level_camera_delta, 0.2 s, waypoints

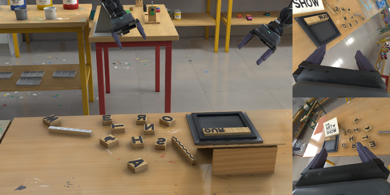R -61 464 1599, 39 51 -77, -91 32 -26, 94. L 415 515 1573, -72 64 -25, -61 -43 66, 94. Base. Camera 760, 0 41 91, 100 1 0

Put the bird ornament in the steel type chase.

R501500500 L501500500 B498486524
